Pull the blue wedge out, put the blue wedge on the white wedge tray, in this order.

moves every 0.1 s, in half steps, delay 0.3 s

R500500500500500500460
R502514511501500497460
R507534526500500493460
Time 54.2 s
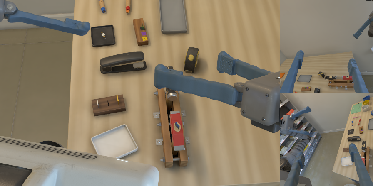C556 R515618338435541563576540552124e603661296 L473608372591528529515544411124e381663379

R512564545500498488460
R515588561502498485460
R515606569503498482460
R515616569502500480460e498560459
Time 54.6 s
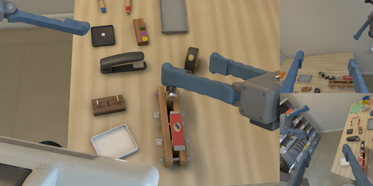C556 R516621340436543563577538552084e604662295 L473608372591528530515544411124e381663379

R514622564501500478478e494558461
R511626559502500477500
R509630551502500477500
R507632545503500479500
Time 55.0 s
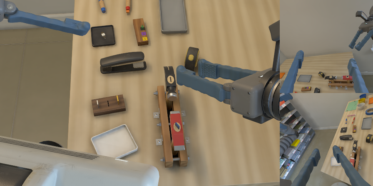C556 R519639351439549563579530553032e604672288 L473608372591528530515544411124e381663379

R505634537503498479500
R501634532502498477500
R499636524501498478500e485546462
R498636520501500478500e482548464
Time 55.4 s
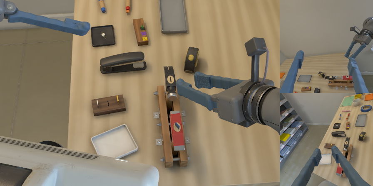C556 R520661360445555563582519554030e602681281 L473608372591528529515544411124e381663379

R496630512502500480500
R495620508503500482500
R495598503502500485500
R497576502501500487500
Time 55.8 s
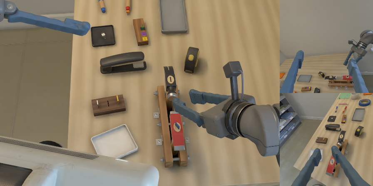C556 R520684365452561563583509555030e600689274 L473608372591528529515544411124e381663379

R497550499
R497526499500500496500
hold
R500502500
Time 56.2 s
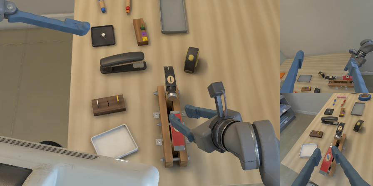C556 R519700366457564563583501555030e598695269 L473608372591528529515544411124e381663379

hold
hold
R496518505500500500486
R492534510
R490544511
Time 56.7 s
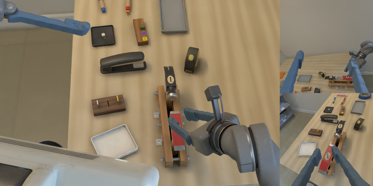C556 R519702366458565563583500555030e597696268 L473608372591528529515544411124e381663379

R492542510
R497534507
R499524503
R500514500
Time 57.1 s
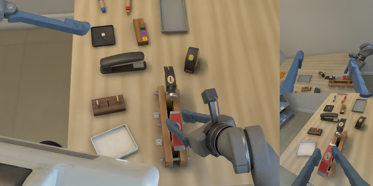C556 R518707367458565563583500555030e595698268 L473608372591528529515544411124e381663379

R500506500
hold
R500502500500500500484
hold
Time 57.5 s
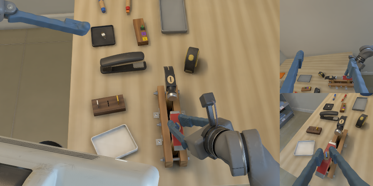C556 R518711368458565563583500555016e594700266 L473608372591528529515544411124e381663379

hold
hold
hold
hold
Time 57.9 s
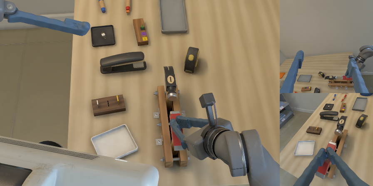C556 R518711367458565563583500555001e594700266 L473608372591528529515544411124e381663379

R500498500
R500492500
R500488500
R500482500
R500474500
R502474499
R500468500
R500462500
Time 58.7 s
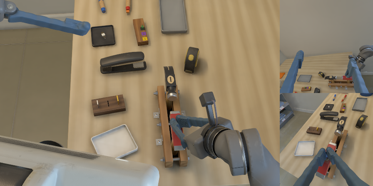C556 R518709368458565563583500555003e594699267 L473608372591528529515544411124e381663379

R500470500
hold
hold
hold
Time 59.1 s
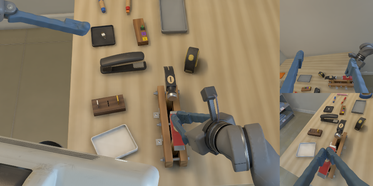C556 R518704367458565563583500555000e595697269 L473608372591528529515544411124e381663379

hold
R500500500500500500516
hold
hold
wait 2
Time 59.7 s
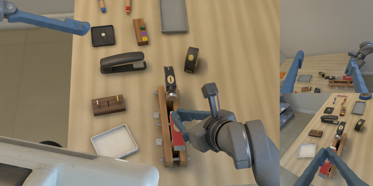C556 R518702367458565563583500555000e596696271 L473608372591528529515544411124e381663379

hold
R500504500
R500520500
R500536500
R500544500
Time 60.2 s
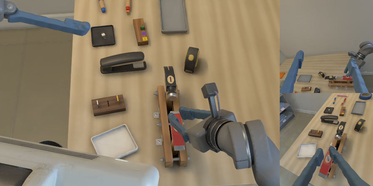C556 R518702367458565563583500555016e596696271 L473608372591528529515544411124e381663379

R500540500
R499532498
R500522500
hold
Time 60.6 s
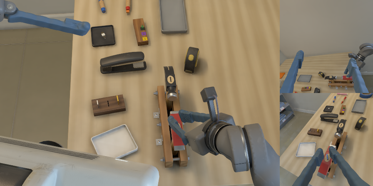C556 R518707368458565563583500555016e595698268 L473608372591528529515544411124e381663379

R500506500
hold
R500504500499500498484
hold
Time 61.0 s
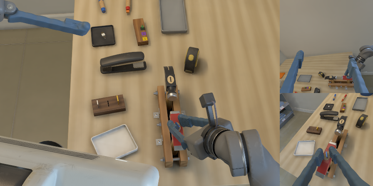C556 R518711367458565563583500555016e594700266 L473608372591528529515544411124e381663379

hold
R501504502500500500500
R500504500
hold
hold
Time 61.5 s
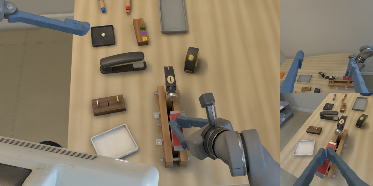C556 R518711367458565563583500555002e594699266 L473608372591528529515544411124e381663379

R500500500
R500496500
R500492500
R500488500
R500488500
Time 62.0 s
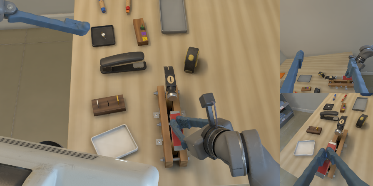C556 R518711367458565563583500555001e594699266 L473608372591528529515544411124e381663379

R500488500
R500482500
R500476500
R500468500
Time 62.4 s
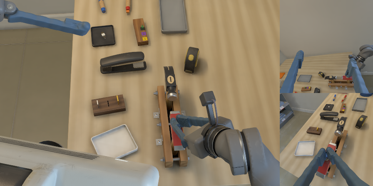C556 R518709367458565563583500555001e595699267 L473608372591528529515544411124e381663379

R500466500
R500474500
hold
hold
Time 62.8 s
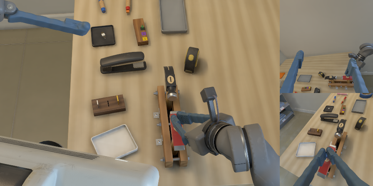C556 R518705367458565563583500555001e595697269 L473608372591528529515544411124e381663379

hold
hold
R473504503497500499500
R442510506494500502500
R408526508489500502500
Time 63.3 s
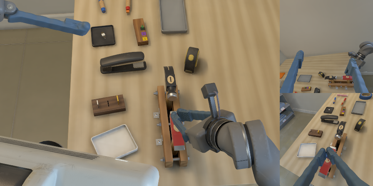C556 R518702367458565563583500556001e596696271 L473608372591528529515544411124e381663379

R388544509488500503500e439524576
R380562509488500503500e459494585
R380574509488500503500e480458593
R389586508487498501500e491434598
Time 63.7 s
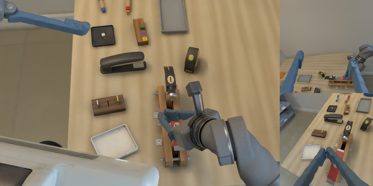C556 R508705369457567560583503555001e592698277 L473608372591528530515544411124e381663379

R397596506485498502500e485434597
R413596505488498503500e477446583
R427590504488498503500e468466565
R446574504e469484545
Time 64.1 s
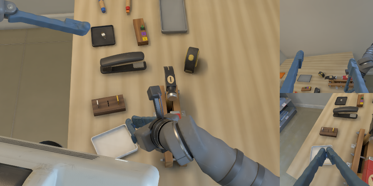C556 R488718371457571555583508555001e586694292 L473608372591528530515544411124e381663379

R461556501492500503500e473496529
R478534499
hold
hold
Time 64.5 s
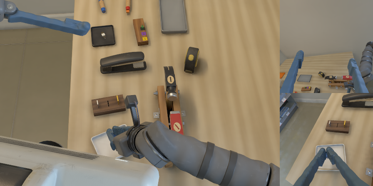C556 R475732372455574550582513555001e582687305 L473608372591528530515544411124e381663379

hold
hold
R500510500
R500520500499498498500e499496503
R500526500e500490507
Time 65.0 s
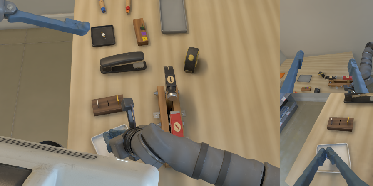C556 R474735372455574549583514555001e580687306 L473608372591528529515544411124e381663379

R501524502e503484512
R500520500e503482512
R500514500e503482512
Re503486508
